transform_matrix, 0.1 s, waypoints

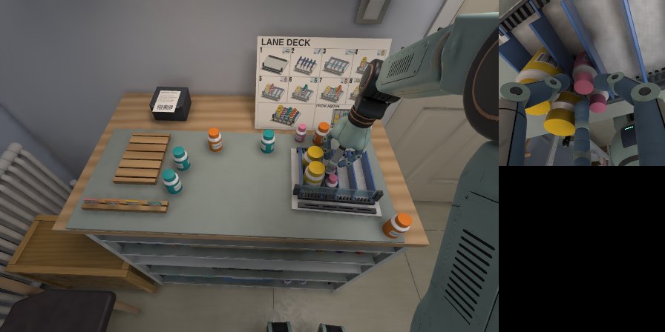R 471 0 961, -9 15 -98, -87 -49 0, 32, tips 0 -24 147, 20 11 146, -21 12 147. Base. Head 3 54. Camera 46 214 1512, 59 3 -81, 5 -100 0
matrix: 0.483 -0.871 -0.087 0.471 -0.858 -0.490 0.151 0.000 -0.174 0.002 -0.985 0.961; gripper: 0.032; thumb: 0.000 -0.024 0.147; index: 0.020 0.011 0.146; middle: -0.021 0.012 0.147
base: 0.000 0.000 0.000
head: 0.051 0.944

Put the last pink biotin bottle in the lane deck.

matrix: 0.482 -0.872 -0.088 0.476 -0.859 -0.490 0.151 0.002 -0.175 0.003 -0.985 1.008; gripper: 0.031; index: 0.021 0.012 0.147
head: 0.043 0.943
